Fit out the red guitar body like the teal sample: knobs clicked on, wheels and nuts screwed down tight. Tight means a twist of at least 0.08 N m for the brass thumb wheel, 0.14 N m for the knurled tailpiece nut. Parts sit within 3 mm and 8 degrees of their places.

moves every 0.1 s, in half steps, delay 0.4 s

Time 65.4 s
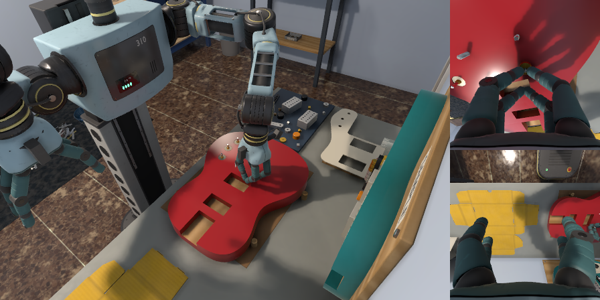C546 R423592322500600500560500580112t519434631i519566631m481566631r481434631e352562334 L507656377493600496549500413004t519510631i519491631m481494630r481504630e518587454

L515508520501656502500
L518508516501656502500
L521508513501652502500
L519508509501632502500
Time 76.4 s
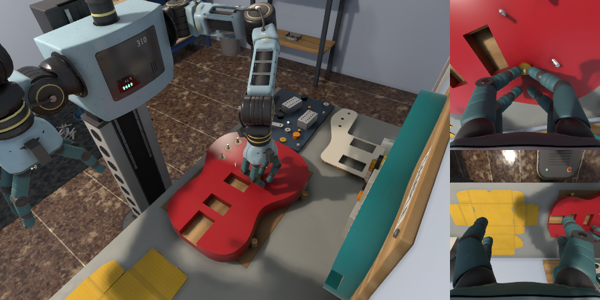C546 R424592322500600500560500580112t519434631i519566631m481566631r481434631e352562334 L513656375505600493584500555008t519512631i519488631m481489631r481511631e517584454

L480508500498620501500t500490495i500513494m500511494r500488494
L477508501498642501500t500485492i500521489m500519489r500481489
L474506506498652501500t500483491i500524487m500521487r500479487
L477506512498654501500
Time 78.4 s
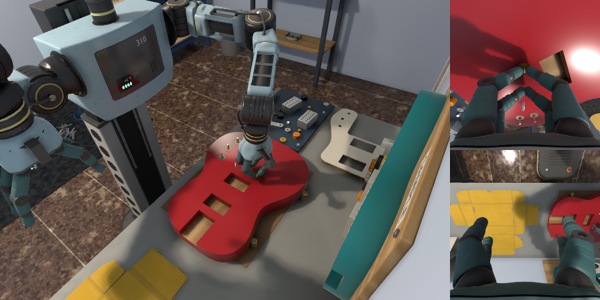C546 R423592322500600500560500580112t519434631i519566631m481566631r481434631e352562334 L509656383498600508404500471004t519509631i519489631m481495630r481505630e518588454

hold
L502506504
hold
L502504504t500485493i500522489m500517490r500483490
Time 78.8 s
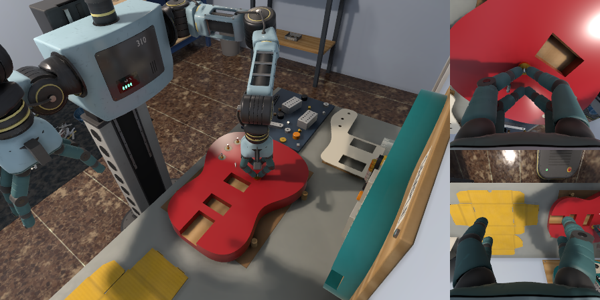C546 R423592322500600500560500580112t519434631i519566631m481566631r481434631e352562334 L511656384501600507400500508004t519509631i519489631m481495630r481505630e518586454

L502502504t500493496i500512494m500507496r500493496
L502500504t500503499i500500499m500494500r500506500
L502498504t500506500i500496500m500490501r500510501
L499496503502488499500t500507500i500494500
L493494503502466499500t499506501
L487496501500430500500t500502501i500497501
L482498499500394500500
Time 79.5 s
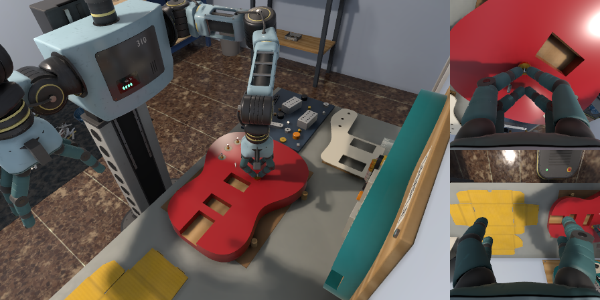C546 R424592322500600500560500580112t519434631i519566631m481566631r481434631e352562334 L511656383501600508400500509005t519510631i519489631m481493630r481507630e518586454

L481500497500368500500t500499500i500501500
L482500492500354500500
L485498489500350500500
L487498484500348500500
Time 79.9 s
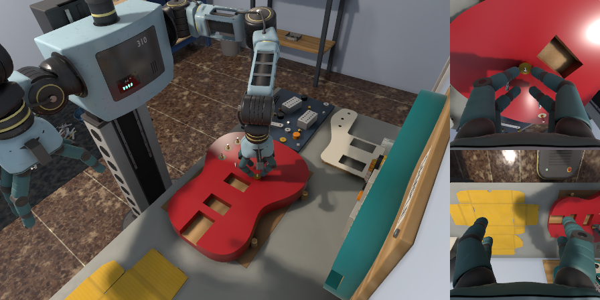C546 R423592322500600500560500580112t519434631i519566631m481566631r481434631e352562334 L510656383499600508401500487017t519517631i519484631m481485631r481515631e517586454

L490500482500346500500
L494500481500346500500
L499500481498346501500e502492499
L503500481498346501500
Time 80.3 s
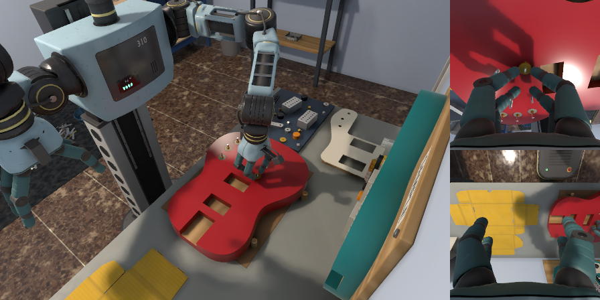C546 R424592322500600500560500580112t519434631i519566631m481566631r481434631e352562334 L507656382493600505439500421015t519516631i519485631m481484631r481515631e518587454

L508498484498346501500
L513498484500346500500
L517498489500346500500
L518500492500346500500
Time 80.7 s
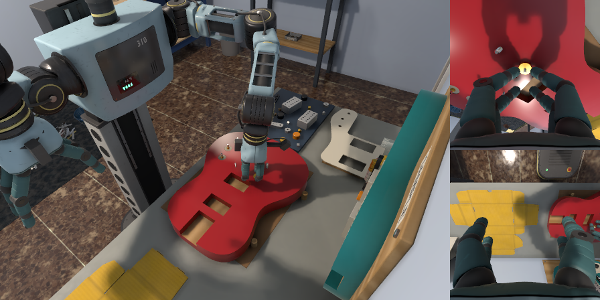C546 R424592322500600500560500580112t519434631i519566631m481566631r481434631e352562334 L506656378492600498519500402015t519516631i519485631m481484631r481515631e518586454

L520500496500346500500
L522498500500346500500
L521498504500358500500
L516498506500380500500
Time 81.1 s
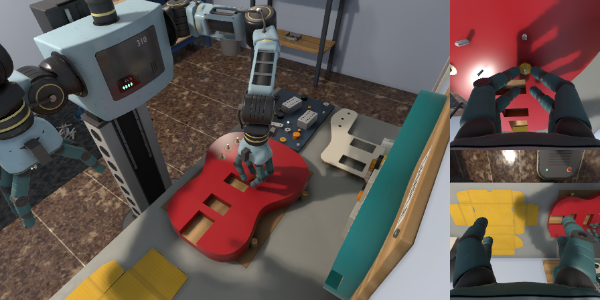C546 R424592322500600500560500580112t519434631i519566631m481566631r481434631e352562334 L508656375495600493580500440015t519516631i519485631m481484631r481515631e518585454

L511500506500414500500
hold
L502500504500478500500
hold
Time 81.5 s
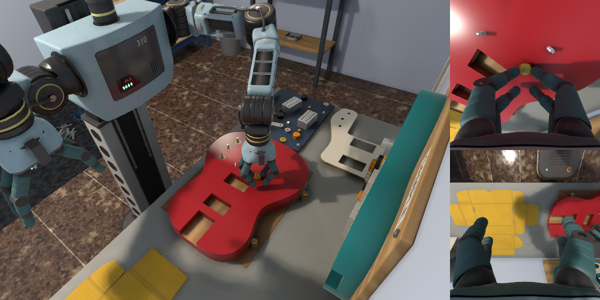C546 R424592322500600500560500580112t519434631i519566631m481566631r481434631e352562334 L512656375502600492598500520015t519516631i519485631m481484631r481515631e517584454

L499498503
hold
Lt500494500i500505500m500504500r500495500
L500502504
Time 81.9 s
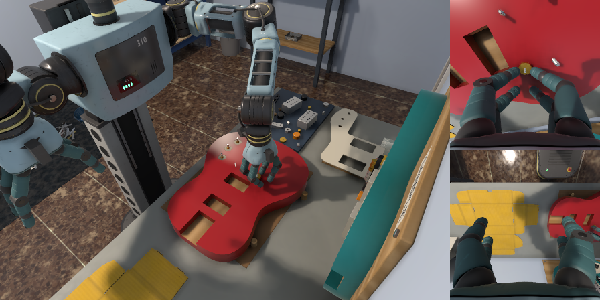C546 R424592322500600500560500580112t519434631i519566631m481566631r481434631e352562334 L513656375505600493584500554015t519516631i519485631m481484631r481515631e517583453

L500504504t500494500m500504500r500495500
L500508504t500494500i500505500m500504500r500495500
L499508503500504500500t500499500i500505500m500504500r500495500
L496510500498524501500i500501500m500504500r500495500
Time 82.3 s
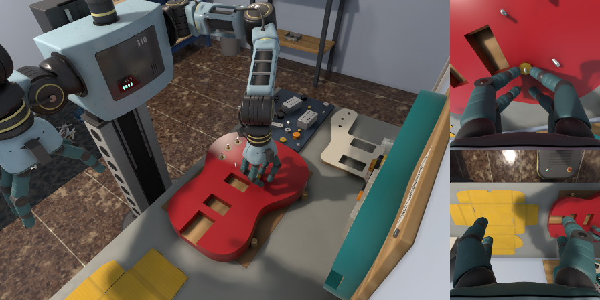C546 R424592322500600500560500580112t519434631i519566631m481566631r481434631e352562334 L513656375505600493584500555010t519513631i519487631m481486631r481513631e517583453

L491510499498550501500i500500499m500504500r500496500e499500498
L487510499498588501500m500504500e501502502
L482510499500620500500t500495498i500508497m500506497r500493497e499508498
L477508501500642500500t500486493i500522489m500520489r500479488
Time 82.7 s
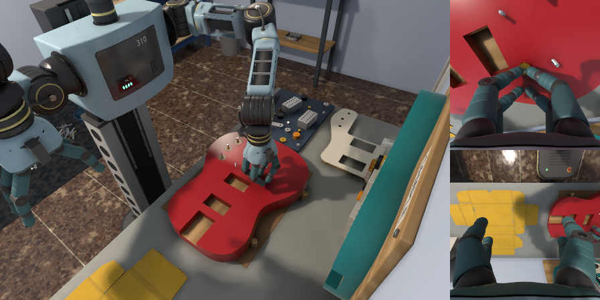C546 R423592322500600500560500580112t519434631i519566631m481566631r481434631e352562334 L513656375504600493585500552004t518510632i519490632m481491631r481507631e517583453

L476508506498652501500t500477487i500534478m500531478r500468477
L476508510498654501500t500474484i500537474m500533475r500466473
L478508516498654501500
L482508518498654501500r500467474
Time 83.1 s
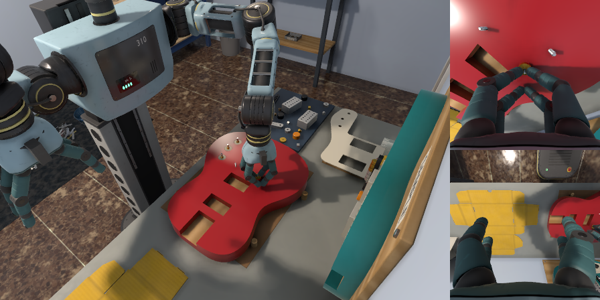C546 R424592322500600500560500580112t519434631i519566631m481566631r481434631e352562334 L511656375501600492600500510004t518510631i519489631m481493631r481505631e517583453

L485508521499656503500
L488508524499656503500
L494508526501656502500
L498508527501656502500
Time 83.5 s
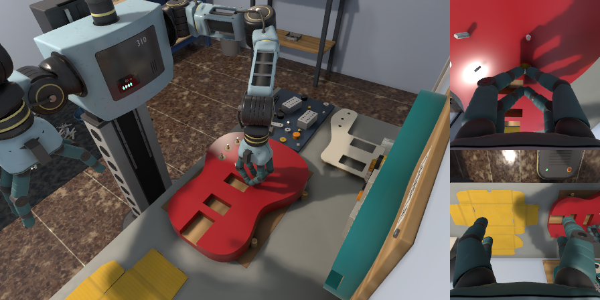C546 R423592322500600500560500580112t519434631i519566631m481566631r481434631e352562334 L508656376495600494574500433004t518510631i519489631m481494630r481504630e517585454

L503508527501656502500
L508508525501656502500
L512508523501656502500
L517508519501656502500
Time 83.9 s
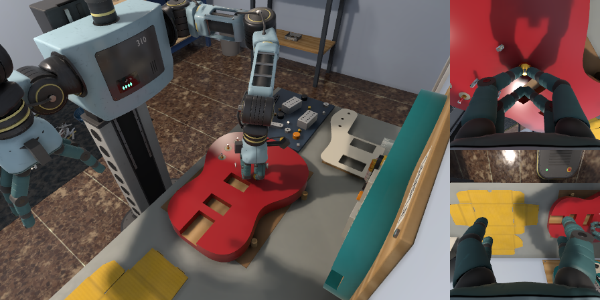C546 R423592322500600500560500580112t519434631i519566631m481566631r481434631e352562334 L506657379492600501488500401004t518510631i519489631m481494630r481504630e517587454

L520508516501652502500
L517508510501632502500e498496496
L516508506503606501500
L510508504503568501500
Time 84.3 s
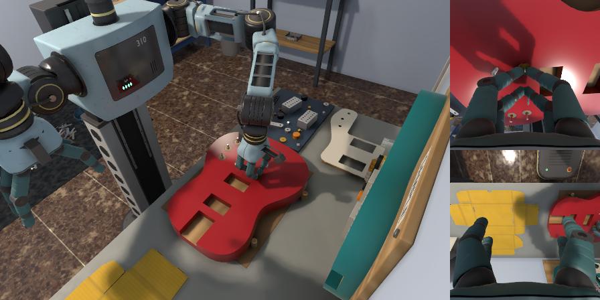C546 R423592322500600500560500580112t519434631i519566631m481566631r481434631e352562334 L508657382496600506418500443004t519510631i519489631m481494630r481504630e518587454

hold
hold
hold
hold
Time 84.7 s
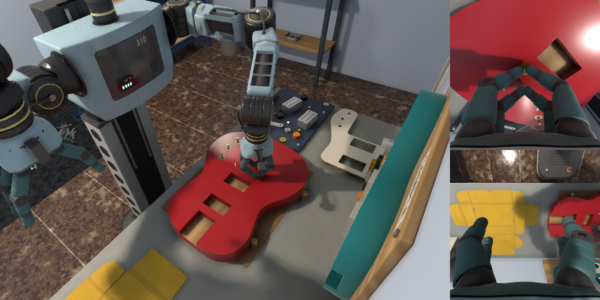C546 R423592322500600500560500580112t519434631i519566631m481566631r481434631e352562334 L511657383500600508400500502004t521509630i519489631m481494630r481504630e517586454

hold
Lt498477487i500535477m500529479r500470478
Lt498488494i500521489m500515490r500485490
Lt499501499i500502498m500497499r500505499
Lt499506501i500495500m500490501r500512501
Lt498507501i500493501
Lt498508501i500492501
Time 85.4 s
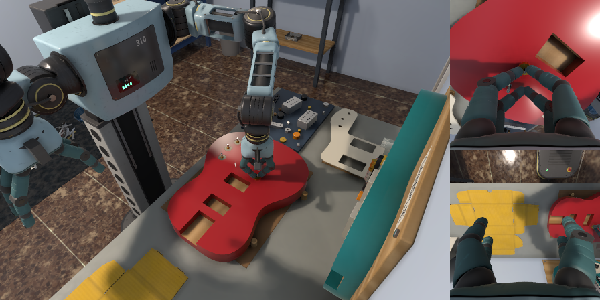C546 R423592322500600500560500580112t519434631i519566631m481566631r481434631e352562334 L511657383501600508400500507004t522509630i519489631m481494630r481504630e517586454

Lt498509502i500492502
Lt498504501i500492502
L502500504t499499501i500492503
L502492504t500497500i500491503
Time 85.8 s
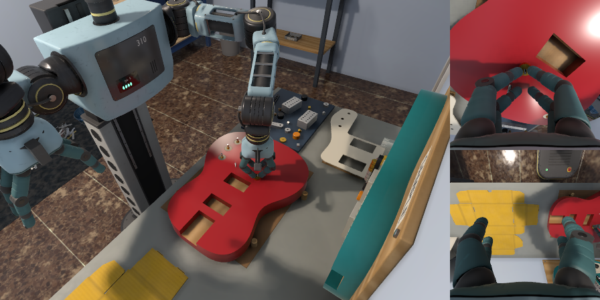C546 R423592322500600500560500580112t519434631i519566631m481566631r481434631e352562334 L511657383501600508400500508008t520512630i519488630m481486630r481514631e517586454

L504478509500496500500
L505462517500488500500i500496502
L513454542500466500500i500502500
L526458574500438500500i500504499
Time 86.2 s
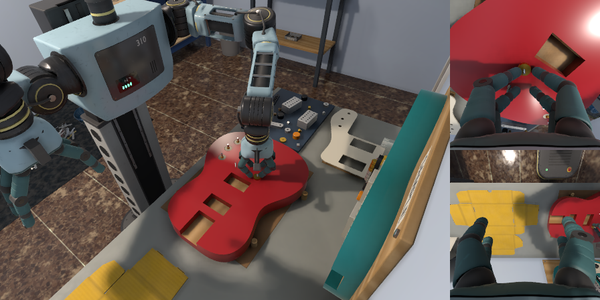C546 R423592322500600500560500580112t519434631i519566631m481566631r481434631e352562334 L511657383501600508400500508016t519518632i519486630m481485631r481516631e517587454

L541468604500408500500i500504499
L555480627500388500500
L559492638501376502500
L562502639501370502500
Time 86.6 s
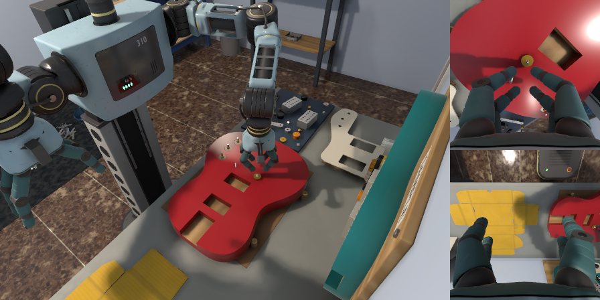C546 R423592322500600500560500580112t519434631i519566631m481566631r481434631e352562334 L513651388500600508400500494019t519516631i519481632m481484631r481516631e520583460

L564512638503368501500
L565520635503368501500e489502635
L563528625503378501500
L557536611501392502500
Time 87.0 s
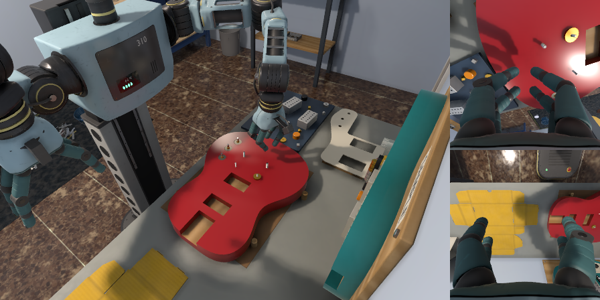C546 R424592322500600500560500580112t519434631i519566631m481566631r481434631e352562334 L521649406495600506418500443017t519516631i519483631m481484631r481516631e524582475

L547542587501414502500
L533542560502442499500
L519536535502466499500
hold
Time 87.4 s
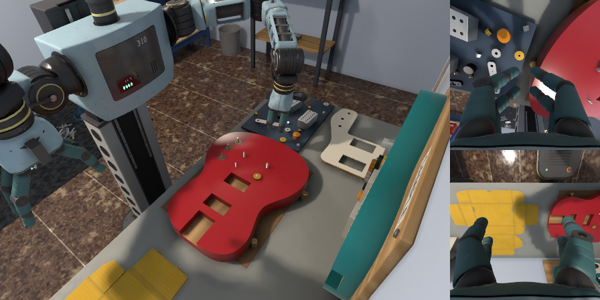C546 R424592322500600500560500580112t519434631i519566631m481566631r481434631e352562334 L531652426492600502475499403017t519516631i519483631m481484631r481516631e523583497

hold
hold
hold
hold
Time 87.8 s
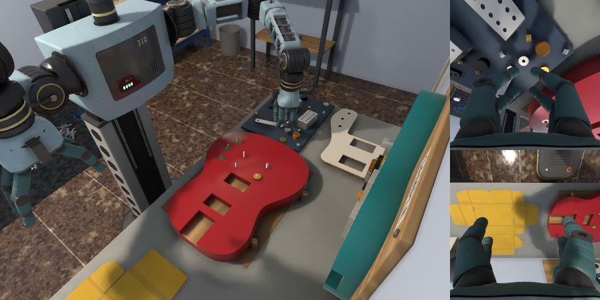C546 R424592322500600500560500580112t519434631i519566631m481566631r481434631e352562334 L536659436491600499508500400017t519516631i519483631m481484631r481516631e520586508

hold
L497500499
hold
hold
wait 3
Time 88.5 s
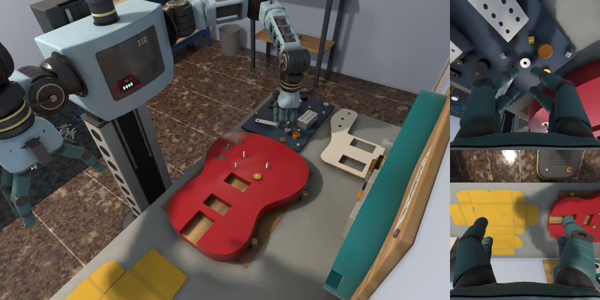C546 R424592322500600500560500580112t519434631i519566631m481566631r481434631e352562334 L536659436491600499509500400017t519516631i519483631m481484631r481516631e520586508

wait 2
L501510502t500504500i500497500m500496501r500504500
L502522504
L502532504m500496500
L501534502r500502500
L501524502
hold
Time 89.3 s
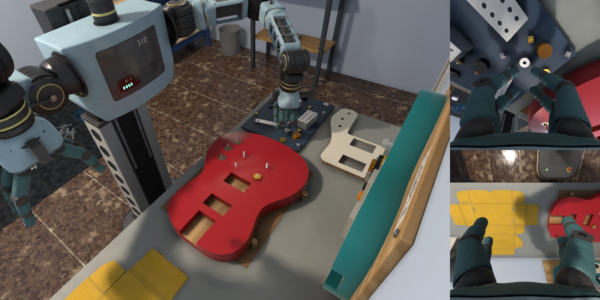C546 R424592322500600500560500580112t519434631i519566631m481566631r481434631e352562334 L536660436491600499509500400020t519518631i519482631m481483631r481517631e520586507

hold
hold
hold
Lt500494500i500506500m500505500r500494500
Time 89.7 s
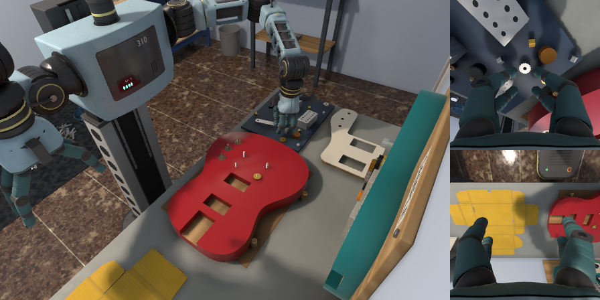C546 R424592322500600500560500580112t519434631i519566631m481566631r481434631e352562334 L537664436491600499508500400023t519520631i519481631m481480631r481520631e521587507

hold
Lt500494500i500506500m500505500
Lt500494500i500506500m500505500r500494500
Lt500499500i500501500m500505500r500494500
